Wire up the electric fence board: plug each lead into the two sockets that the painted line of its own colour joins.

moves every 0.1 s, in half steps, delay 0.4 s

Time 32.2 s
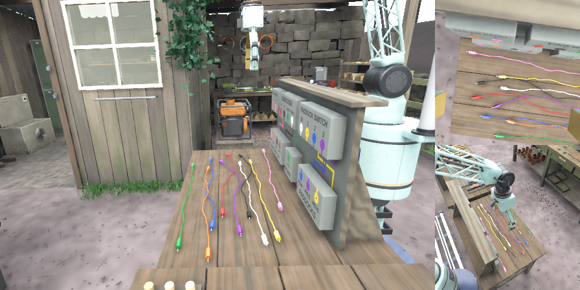C518 R535509538500600500499500400176e640369536

hold
R500496500
R500488500e500488500
R500476500e498474499
R500464500e498462499
R500454500e502458501
R500448500e504456500
R500450500e504456500
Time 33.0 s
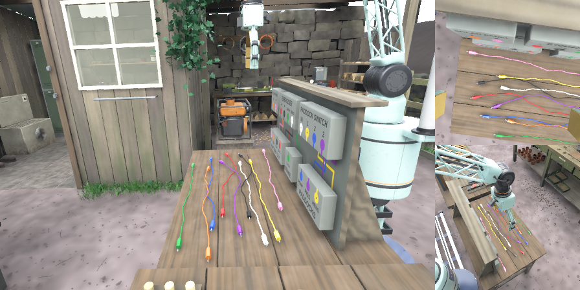C518 R535506538500600500499500400176e640367536

R500454500e500458500
R500458500e500458500
R500462500e498458499
R500460500e498458499
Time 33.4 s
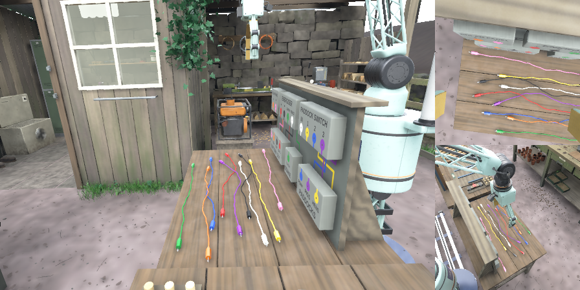C518 R535496538500600500499500400176e641358536

R500458500e500458500
R500458500e500458500
R500460500e500458500
R500458500e500458500
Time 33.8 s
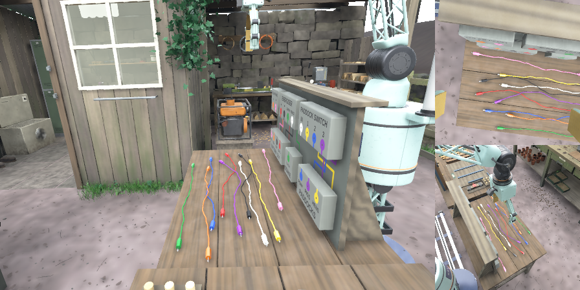C518 R535487538500600500499500400176e640349536

R500458500e498458499
R500458500e498458499
R500460500e498458499
R500460500e498458499
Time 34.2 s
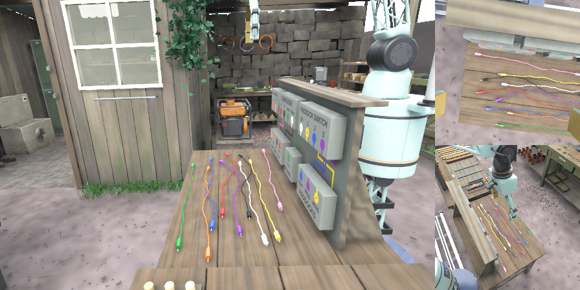C518 R535478538500600500499500400176e641340536

R500468500e496460500
R500480500e494470500
hold
hold
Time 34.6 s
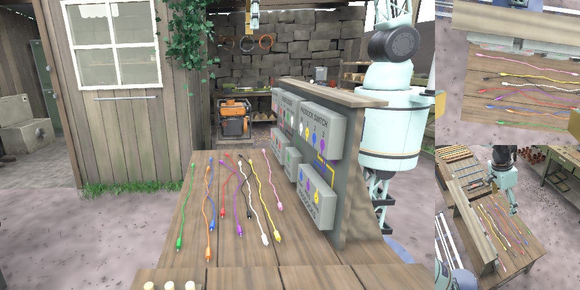C518 R535469538500600500499500400176e640331536

hold
hold
hold
R482502469500502494460
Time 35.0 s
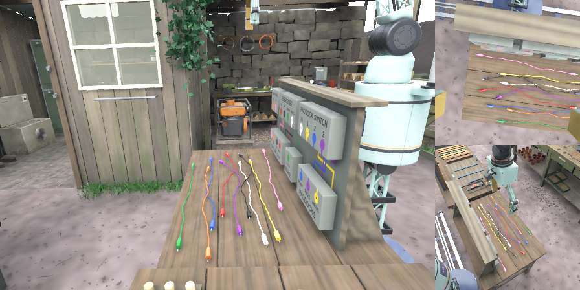C518 R535467538500600500499500400176e639327536

R464506437501502487460
R447518413500504478460
R447528409498506471460
R449540416496506471460
R452552424496506471460
